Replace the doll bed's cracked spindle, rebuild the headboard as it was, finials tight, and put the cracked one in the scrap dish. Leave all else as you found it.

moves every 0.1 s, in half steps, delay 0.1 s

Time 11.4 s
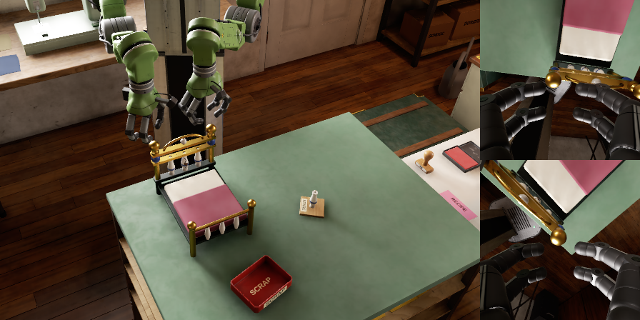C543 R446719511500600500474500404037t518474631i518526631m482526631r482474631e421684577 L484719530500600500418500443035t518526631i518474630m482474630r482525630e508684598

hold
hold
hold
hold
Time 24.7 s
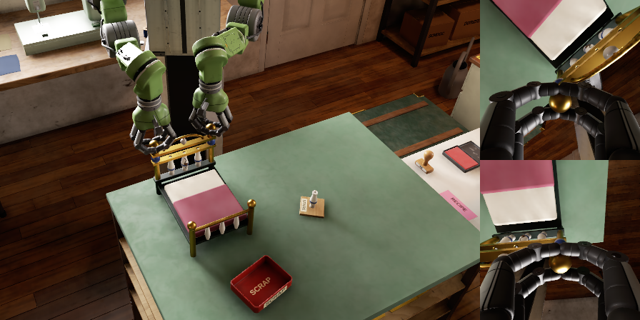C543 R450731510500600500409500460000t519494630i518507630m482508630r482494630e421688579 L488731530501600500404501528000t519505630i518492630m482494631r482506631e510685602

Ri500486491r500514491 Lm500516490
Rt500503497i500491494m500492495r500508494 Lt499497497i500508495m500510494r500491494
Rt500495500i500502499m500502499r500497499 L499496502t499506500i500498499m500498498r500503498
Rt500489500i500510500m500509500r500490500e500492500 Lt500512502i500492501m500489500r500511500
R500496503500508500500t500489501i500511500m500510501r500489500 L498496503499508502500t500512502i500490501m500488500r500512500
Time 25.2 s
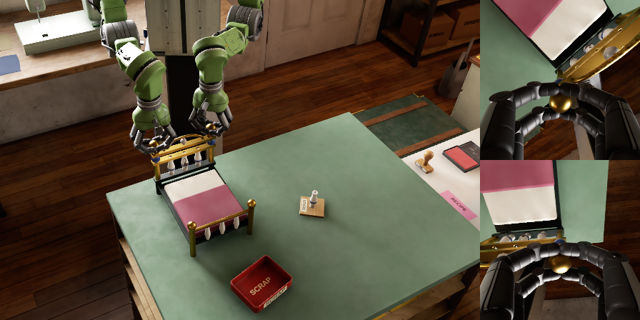C543 R450731510500600500409500459001t519491630i518508630m482509629r482492630e421688579 L488731530501600500404500528001t519508630i518491629m482493630r482507630e510685602

R500496503500550500500t500491501i500511501m500510502r500490501 L498494503499550502500t500510501i500490501m500489500r500512501
R499498502500596500500t500497501i500505501m500505501e502506497 L500498503500596500500t500503499i500496500m500495500r500506500e498522493
R499498502500622500500t500501500i500501500m500501500r500499500 L500498500501622498500t500500499m500499500r500501500
R499500502500626500500i500499500m500499500 L499500502501626498500t500498500i500501500
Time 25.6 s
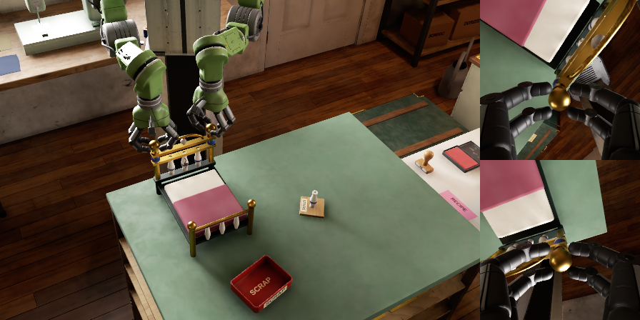C543 R450731510500600500400500502022t519481631i518519631m482519631r482481631e421688579 L488731530500600500425500566022t519519631i518481631m482481630r482519630e509688601

R499498502500628500500t500501500 L499498502500628500500m500501500e500502497
R499498504500628500500r500501500e500504500 L500498503500628500500r500499500
R499498504500628500500 L500498503500628500500e500496500
R499500504500626500500e500496500 L499498504500626500500
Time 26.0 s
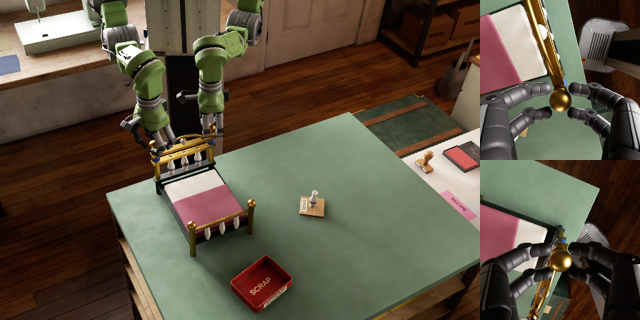C543 R450731510500600500431500573020t519482631i518518631m482518631r482482630e421691578 L488731530500600500495500600019t519517631i518482631m482482630r482518630e509689601

R500498500500626500500 L500500503500626500500e500498500
R500500503500628500500e500494500 L499500502500628500500
R500498500500628500500 L499500502501628498500e498494499
R500500503501628498500e499494502 L499498502500628500500
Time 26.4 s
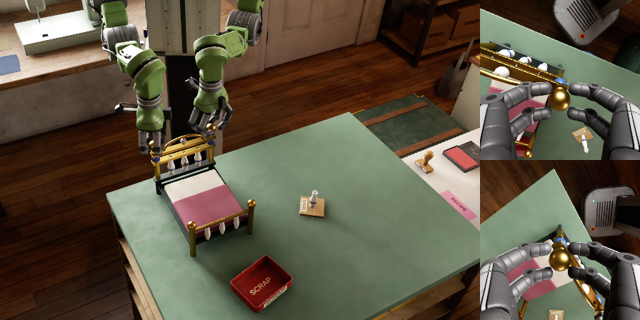C543 R450731510500600500514500599020t519482631i518518631m482518631r482482630e421691578 L488731530500600500575500566019t519517631i518482631m482482630r482518630e509689601

R499498502500628500500 L500500503500628500500e500496500
R499500504500628500500e499496502 L500500503500626500500
R500498500500628500500 L500498503500628500500e500494500
R500500503501626498500e500500500 L499498502500628500500
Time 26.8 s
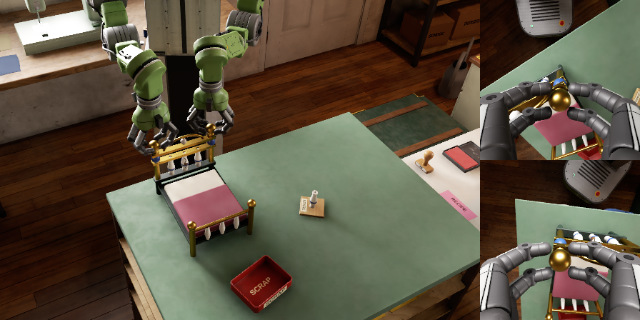C543 R450731510500600500591500540020t519482631i518518631m482518631r482482630e421691578 L488731530500600500596500472019t519517631i518482631m482482630r482518630e509689601

R499498502500626500500e501500498 L499498502500628500500e500496500
R500500503500628500500e500498500 L500500500498626499500e500494500
R500498500500628500500e499496502 L500498503500626500500
R500500503500628500500 L500500503500628500500e500502500
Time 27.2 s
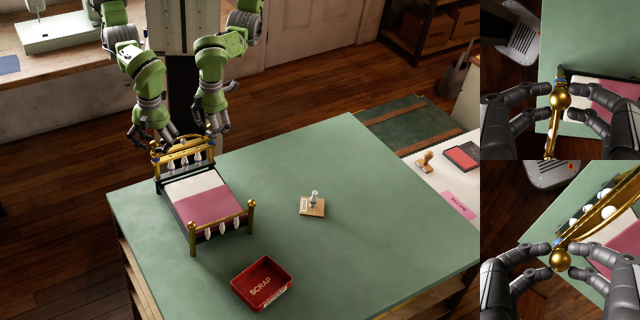C543 R450731510500600500589500454020t519482631i518518631m482518631r482482630e422690578 L488731530500600500538500408019t519517631i518482631m482482630r482518630e509689601

R498498503500628500500e500502500 L499498502500628500500e500498500
R499498502498628499500 L499498502500628500500
R499500502500626500500e501506498 L499498502500628500500e500508497
R499500502500618500500 L500500503500620500500
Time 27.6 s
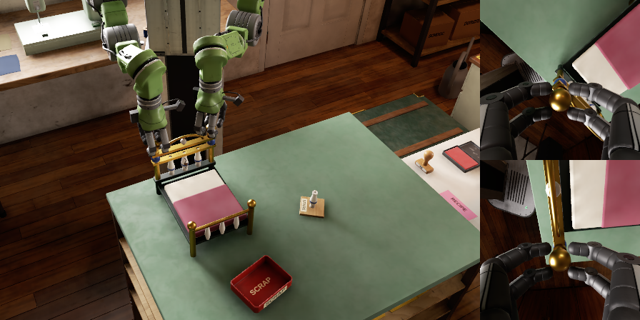C543 R450731510500600500519500402020t519482631i518518631m482518631r482482630e422692578 L488731530500600500451501413019t519517631i518482631m482482630r482518630e509690600

R500496503500578500500 L500500503500578500500
R500498503500532500500
hold
L499498502500500500500
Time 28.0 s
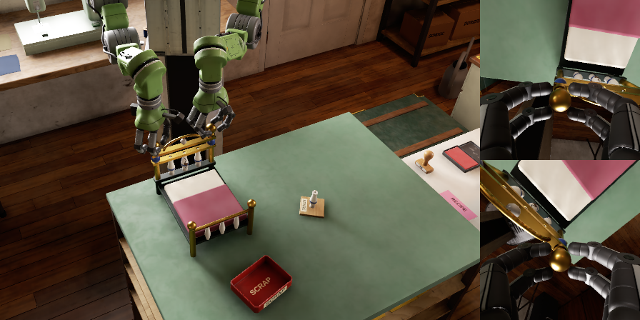C543 R450731510500600500473500404020t519482631i518518631m482518631r482482630e422693577 L488731530500600500418501443019t519517631i518482631m482482630r482518630e509691600

hold
R499500502t500502500i500497500m500497500r500503500 Lt500498500i500503500m500502500r500498500
R499502502t500505500i500495500m500495500r500505500 L500500503t500495500i500505500m500505500r500495500
R499502502i500495500m500495500r500505500 L500502503i500505500
Rt500504500i500495500m500495500r500505500 Lt500496500i500505500m500505500r500495500
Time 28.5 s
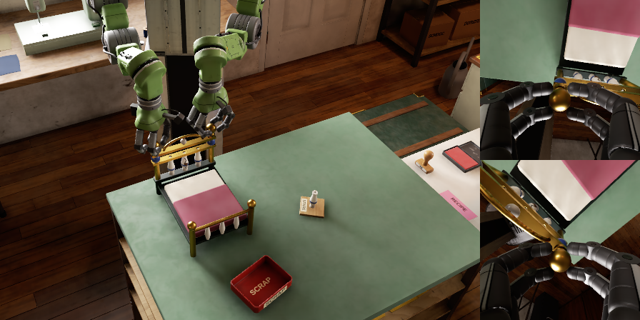C543 R450731510500600500474500404013t519486631i518515631m482515631r482486631e422693577 L488731530500600501417501444012t519514631i518486631m482485630r482515630e509691600

Rt500503500i500495500m500495500r500505500 L499500502497500500500t500497500i500505500m500505500r500495500
Rt500503500i500495500m500495500r500505500 Lt500497500i500505500m500505500r500495500
Rt500504500i500499500m500499500r500499500 Lt500496500i500501500m500505500r500501500
Rt500500499i500499499m500499499r500501499 Lt500496500m500505500r500501500
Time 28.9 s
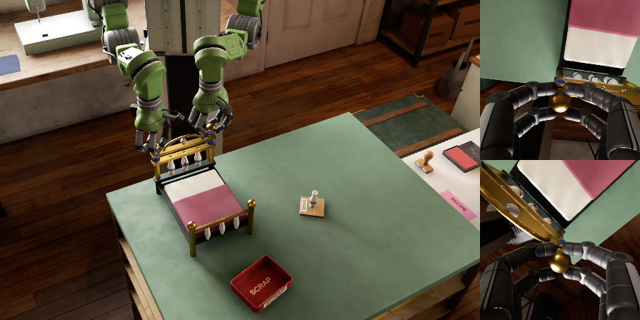C543 R450731510500600500474500404005t519489631i518510631m482510631r482490631e422693577 L488731530500600499417500444004t519511631i518490631m482490631r482510631e509691601

R499500502498492499500t500502497i500494496m500493496r500507496 L499500502500492500500t500495499i500499499m500505499
R499500502498450499500t500505496i500489494m500489494r500512494 L499500502500450500500t500495499m500505499
R500498503500404500500i500489494m500489494r500511494 L500500503500404500500t500497497i500507496m500506496r500494497
R500498503500378500500t500506497i500489495m500490495r500510495 L500500503500378500500t500494495i500513494m500511493r500488494
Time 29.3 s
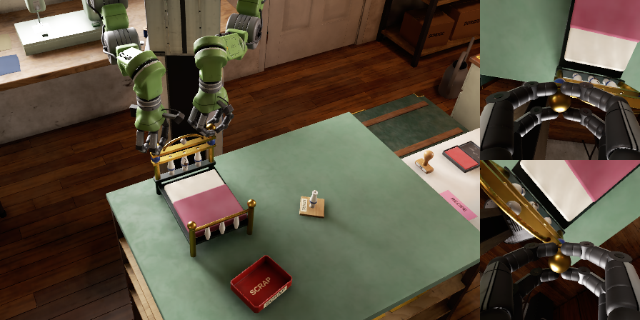C543 R450731510500600500496500400001t519491629i518508630m482507630r482492629e422692578 L488731530500600500432500427002t519507632i518489631m482492631r482512631e509689601

R499496504500374500500t500507497i500488494m500489494r500511494 L500500503500374500500t500491493i500516491m500515490r500485491
R499496504500374500500t500507496i500487493m500488493r500513493 L499498502499372502500r500487492
R499498504499374502500t500508495i500486491m500486492r500514492 L499496502499372502500e502488501
R500498503498372499500i500486491e499488504 L499496502500372500500i500513492e500498497
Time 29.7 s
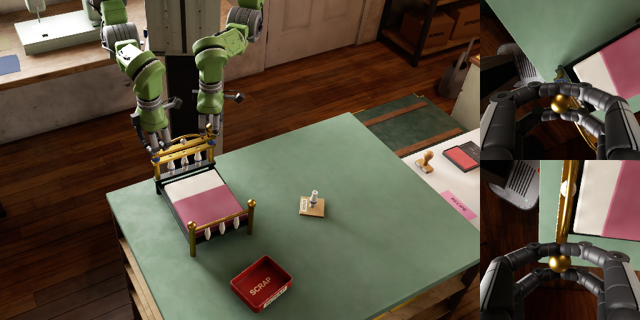C543 R450731510500600500575500434000t519493629i518507630m482507630r482493630e421688579 L488731530500600500515500401000t519505629i518493629m482494630r482508629e510685602

R499498504500372500500r500514492e500498500 L500496500500374500500i500513492r500487492e500498497
R498498503500372500500t499507496e501504498 L500496500500374500500e500498497
R498498503499372502500e501504498 L502496501500372500500e500500497
R499498502498374499500e500506500 L500496503500372500500e500502497
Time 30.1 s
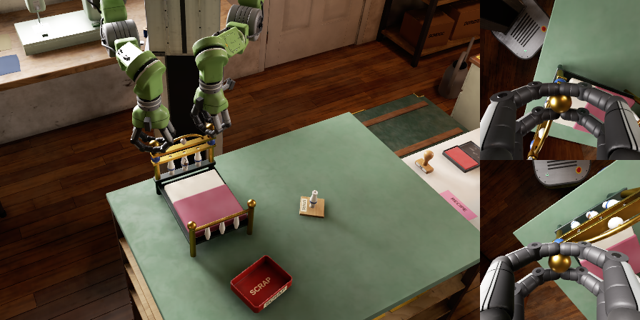C543 R450731510500600500598499518000t519494629i518506630m482506630r482494630e421688579 L488731530500600500586500450000t519505629i518493629m482494630r482508629e510685602

R499498502500374500500e500502497 L500496503500372500500e500502500
R499498502499372502500e501502496 L500496503500374500500e500498500
R499498502499372502500e500502500 L500496503500374500500e500498500
R499498502498372499500 L500498503500372500500e500500500
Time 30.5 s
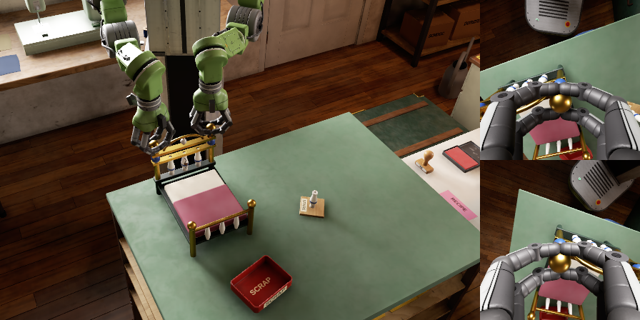C543 R450731510500600500547500588000t519494629i518506630m482506630r482494630e421689579 L488731530500600500593500536000t519505629i518493630m482494630r482508630e510685602

R499498502500372500500e499490502 L500498503499372502500e500502500
R499498502500372500500e501498498 L500498503499372502500e502498501
R499498502497374500500e501506496 L500498503500372500500e500500500
R499498502498374499500e500506500 L500498503500374500500e500500500
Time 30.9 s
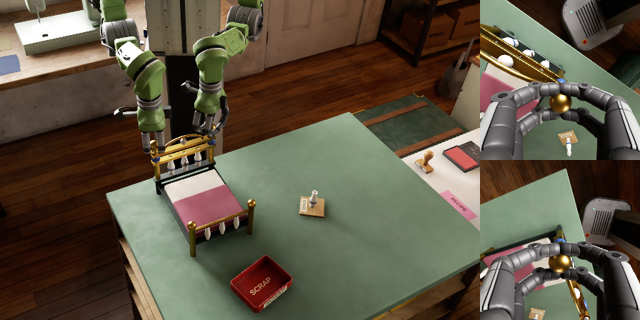C543 R450731510500600500461500592000t519494629i518506630m482506630r482494630e421688579 L488731530500600500529500596000t519505629i518493629m482494630r482508629e510685602

R499498502500372500500e500506500 L499498504500374500500e500502500
R500498503500372500500e501504496 L499498504500372500500e500500500
R500498503500372500500e501504498 L499498504500372500500e500498500
R500498503498372499500 L499498504500372500500e500500500
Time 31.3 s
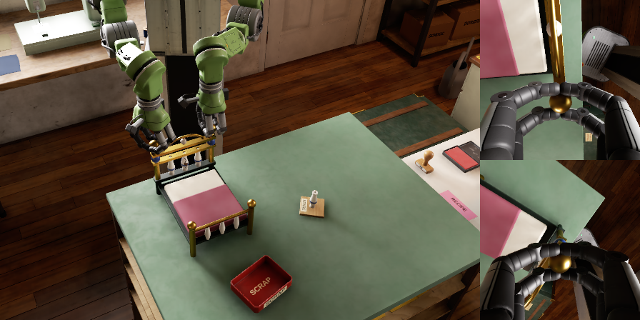C543 R450731510500600500404500527000t519494629i518506630m482506630r482494630e421689579 L488731530500600500444500583000t519505629i518493629m482494630r482508629e510685602

R500498503498380499500 L499498504500380500500
R500498503500422500500 L498498503500422500500
R500498503500468500500
R500498503500494500500t500506496i500488493m500488493r500512493
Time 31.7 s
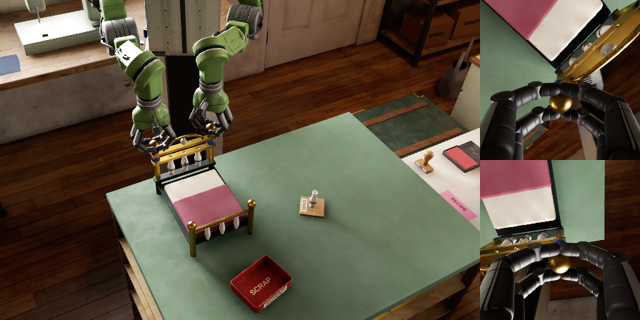C543 R450731510500600500408500460000t519494629i518506630m482506630r482494630e421686579 L488731530500600500404500529000t519505629i518493629m482494630r482508629e510683602

Rt500507496i500486492m500486492r500513492
Rt500508495m500486491r500514491
Rt500506496i500488493m500488493r500512493
Rt500502498i500493496m500493496r500506496 Lt499497497i500508495m500508494r500492495
Rt500494500i500503499m500504499r500496499 Lt500506500i500498499m500497499r500502499
Rt500489502i500510500m500511500r500490500 L498496503t500511501i500490501m500490501r500509501
R500498503500508500500t500489502i500512501m500511501r500489501 L498496503499508502500t500512501i500489501m500489501r500510501
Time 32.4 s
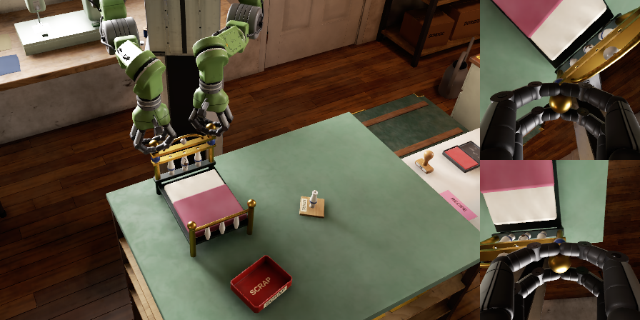C543 R450731510500600500409500459001t519491629i518508630m482508630r482492629e421686579 L488731530500600500404500528000t519508629i518492629m482492629r482509629e510683602

R500496503500550500500t499492501i500511501m500510501r500489501e501498498 L500496503498550499500t499509501i500489501m500489501r500510501e500516497
R499496502500596500500t500498500i500505501m500505501r500495501 L500498503498596499500t500503501i500495501m500495501r500504501
R499498502500622500500i500501500m500501500r500499500 L500496500500622500500i500499500m500499500r500501500
R499498502500628500500t500501500i500499500r500501500 L500498500500628500500t500499500i500501500r500499500
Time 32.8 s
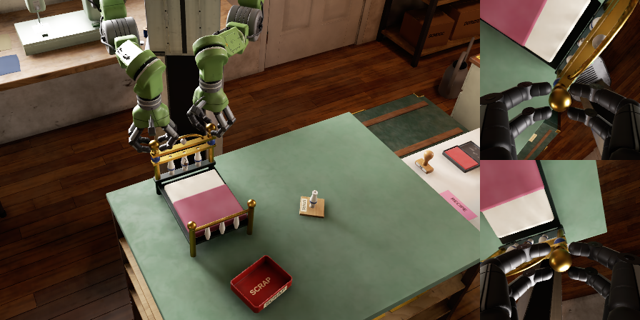C543 R450731510500600500400500491022t518481631i518519631m482519631r482481631e421687579 L488731530500600499418501558022t518519631i518481630m482481631r482519630e510686602

R499500502500628500500m500499500 L500500500500628500500
R499498502500628500500i500499500r500501500e501510496 L500500503501628498500m500501500e498508496
R500500503500628500500 L500498503501628498500
R500498503500628500500e501502498 L498498503500628500500e498502499
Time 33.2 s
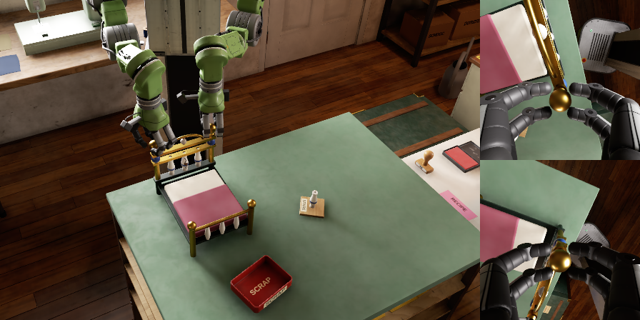C543 R450731510500600500431500572020t518482631i518518631m482518631r482482630e421690578 L488731530500600500494500600020t518518631i518482630m482482631r482518630e509689601

R500500503500626500500e501500498 L499500502500626500500e500500500
R499498502500628500500e500498500 L500500503500626500500e500496500
R499500502501628498500e501500498 L500500503500628500500e500500500
R499498502501626498500e501498498 L499498502500628500500e500500500
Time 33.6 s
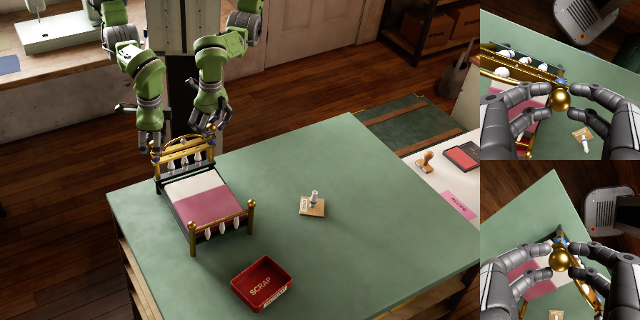C543 R450731510500600500525500597020t518482631i518518631m482518631r482482630e421691578 L488731530500600500582500558020t518518631i518482630m482482631r482518630e509689601

R500500503500626500500e500500500 L499498502498628499500e500500500
R500500503500628500500e501500498 L499498502498626499500e500498500
R500500503500628500500e500498500 L500500503500626500500
R499498502500628500500 L500500503501628498500e500498497
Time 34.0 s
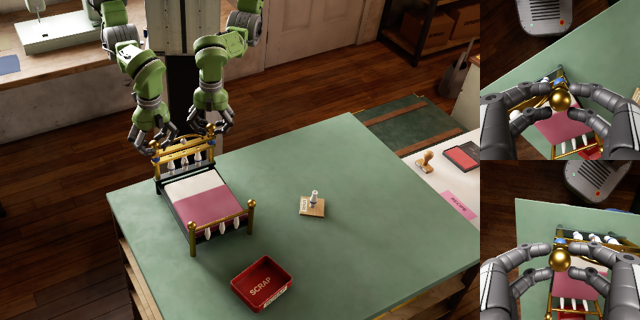C543 R450731510500600500586500551020t518482631i518518631m482518631r482482630e421691578 L488731530500600499599500483020t518518631i518482630m482482631r482518630e509689601

R499500502500626500500e501500498 L500498503500628500500e500496500
R500498500501628498500 L499498502500628500500e500494500
R500498503501628498500e499496502 L499500502498626499500
R500498503500628500500 L499500502498628499500e500500500
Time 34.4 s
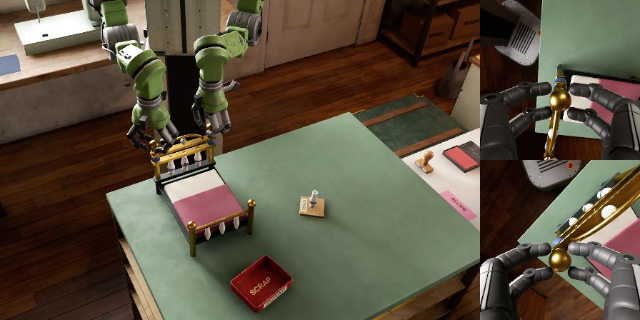C543 R450731510500600500593500464020t518482631i518518631m482518631r482482630e422691578 L488731530500600500548500412020t518518631i518482630m482482631r482518630e509689601

R499498502500628500500e498494503 L499498502500628500500
R499500502500628500500 L500500503500628500500e500500497
R499498502500626500500e500504500 L500498503500628500500e500500500
R500498503500618500500 L500498503498620499500
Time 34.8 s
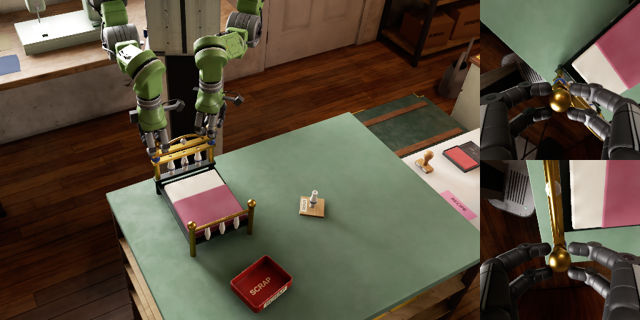C543 R450731510500600500530500405020t518482631i518518631m482518631r482482630e421691578 L488731530500600500461500408020t518518631i518482630m482482631r482518630e509690601

R500498503500578500500 L500498503498576499500
Re501504498 L499500502500532500500e498518493
hold
hold
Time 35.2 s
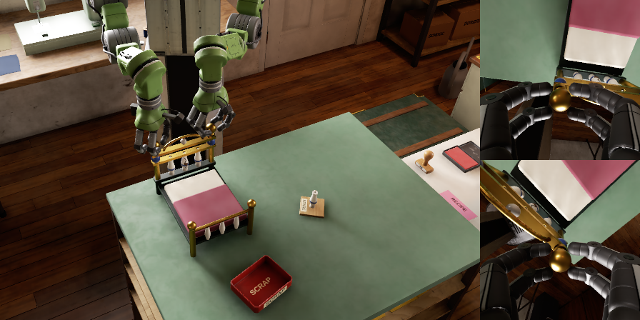C543 R450731510500600500473500404020t518482631i518518631m482518631r482482630e422693577 L488731530500600500417500444020t518518631i518482630m482482631r482518630e509691600

hold
R499500502t500503500i500497500m500497500r500503500 L500500503t500497500i500503500m500503500r500497500
R499502502t500505500i500495500m500495500r500505500 L500502503t500495500i500505500m500505500r500495500
Ri500495500m500495500r500505500 Lm500505500
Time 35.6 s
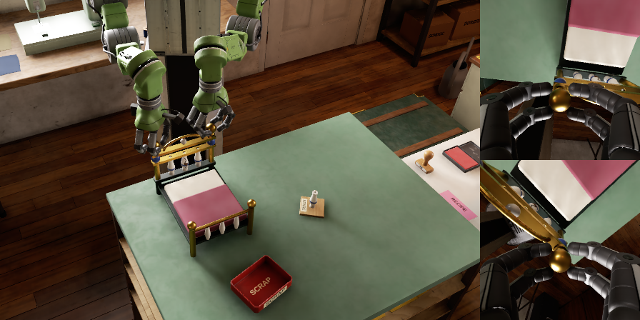C543 R450731510500600500474500403015t518485631i518515631m482516631r482485631e422692577 L488731530500600500417500444015t518515631i518484630m482485631r482515630e509692600

Rt500504500i500495500m500495500r500505500 Lt500496500i500505500m500505500r500495500
Rt500503500i500495500m500495500r500505500 Lt500497500i500505500m500505500r500495500
Rt500503500i500495500m500495500r500505500 Lt500497500i500505500m500505500r500495500
Rt500499500i500500499m500495500r500500499 Lt500501500i500505500m500501500r500499500
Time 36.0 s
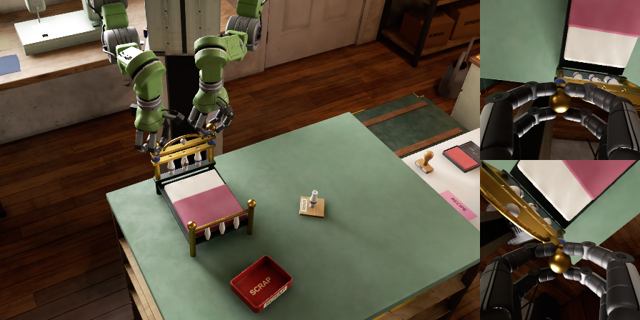C543 R450731510500600500474500403006t518489631i518510631m482510631r482490631e422693577 L488731530500600500417500444006t518512631i518489631m482490631r482510631e509692600

R500500503500492500500t500502498i500495497m500495497r500505497 L500500503500492500500t500498498i500504497m500505497r500496497
R500500503500450500500t500506496i500490494m500491494r500510494 L500500503500450500500t500494496i500509494m500510494r500491494
R500498503498404499500t500508495i500487493m500488492r500513493 L499500502500404500500t500493496i500510494m500511494r500489494
R500496503498380499500m500490494r500510494 L499498502500378500500t500494497i500509495m500510495r500490495
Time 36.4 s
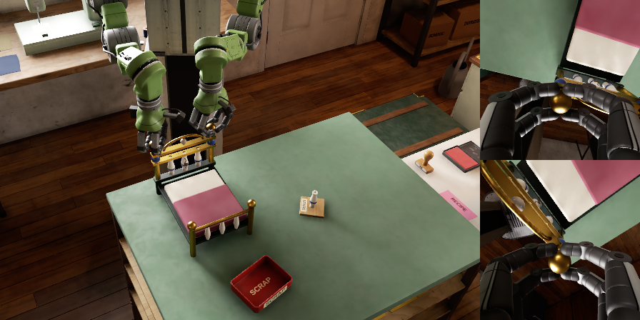C543 R450731510500600500507500400000t518491629i518508629m482507630r482493629e421691578 L488731530500600500440500420001t518509629i518493629m482493629r482508629e509691601

R500496503500374500500t500506497i500489494m500489494r500511494 L499496502498374499500t500494497i500510494m500511494r500489494
R500496503499372502500t500507496i500487493m500488493r500512493 L502496501498372499500t500493496i500511493m500512493r500488493
R500496503498372499500m500487492r500513492 L502496501499372502500t500493496i500512493
R499496504498372499500t500508495i500487492e497472508 L502496501499372502500t500492496i500513493m500513493r500487493e500486503
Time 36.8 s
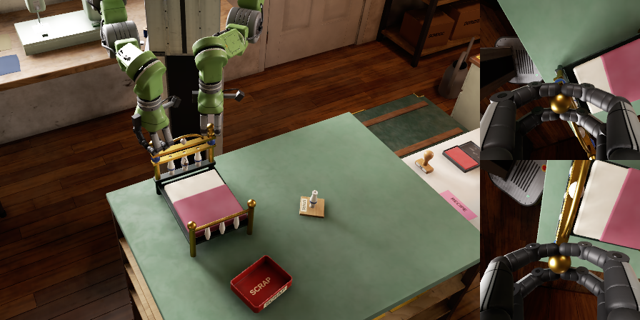C543 R450731510500600500575500434000t518492629i518507629m482506630r482493629e421689579 L488731530500600500514500401000t518508629i518493629m482494629r482507629e510686602

R498496503500372500500i500487492r500513493 L500496503500372500500
R500496503499374502500 L502496501500374500500m500514492e500498497
R499496502499372502500 L500496503500372500500t500492496i500513492r500487492e500506497
R499496502498372499500 L500496503500372500500e500506497
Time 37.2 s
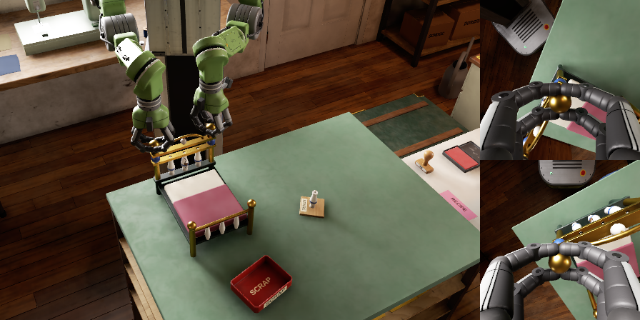C543 R450731510500600500596500529000t519493629i518507629m482506630r482493629e421682580 L488731530500600500592500460000t519507629i518494630m482494630r482506630e510684602

R499496502498374499500e499488502 L502498501500372500500e500498500
R499496502498372499500e500498500 L500498503500372500500e500502500
R499496502499372502500 L500496503500374500500e500504497
R499496502499374502500e501500498 L500498503500374500500e500500500
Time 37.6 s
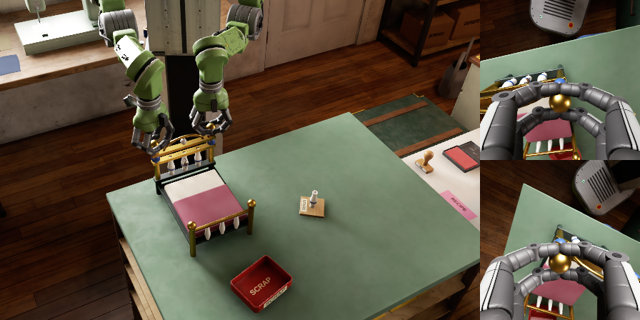C543 R450731510500600500537500593000t519493629i518507630m482506630r482494629e420680580 L488731530500600500589500547000t519506630i518494630m482494630r482506630e510685602

R499496502499374502500 L500498503500372500500e500496500
R499496502500372500500e501504498 L500496503500372500500e500498500
R499496502500372500500e501506498 L500498503500372500500e500498500
R499496502498372499500 L500498503498372499500e500504500
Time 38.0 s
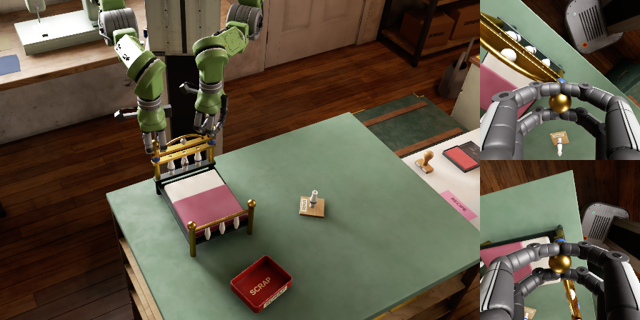C543 R450731510500600500451500587000t519493629i518507630m482506630r482493630e421681580 L488731530500600500519500598000t519506630i518494630m482494630r482506630e510684602

R499496502500372500500e500498500 L500496503500372500500e500500500
R499496502500372500500e501504498 L500498503499374502500e500498500
R500496503500372500500 L500498503499374502500e500502500
R500496503500372500500e500500500 L500496503500372500500e500502500
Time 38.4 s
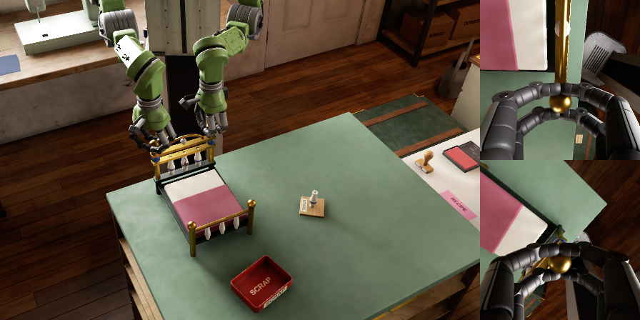C543 R450731510500600500401500515000t519493629i518506630m482506630r482493630e420680581 L488731530500600500435500576000t519506630i518494630m482494630r482506630e510684602

R500496503500382500500i500486492m500486492r500514492 L500496503500380500500e498502499
R500496503498422499500e500502500 L500496503498422499500
L500498503500468500500
R500498503500494500500
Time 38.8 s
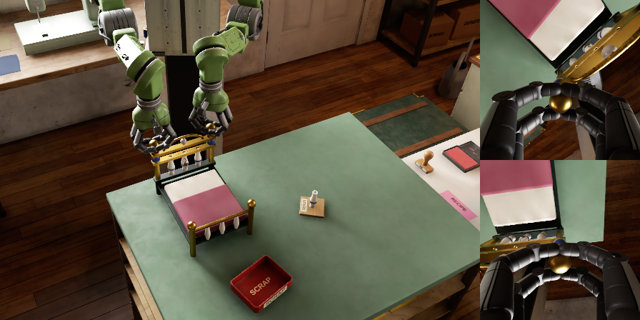C543 R450731510500600500409500459000t519493629i518506630m482506630r482494630e420680581 L488731530500600500404500528000t519506630i518494630m482494630r482506630e510685602

L500498503500500500500
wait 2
Rt500508496 Lt500492495i500514492r500486492
R500496503t500504497i500492494m500492494r500508494 L500496503t500497497i500508495m500508495r500492495
Rt500496500i500503499m500503499r500497499 Lt500505500i500497499m500497499r500503499
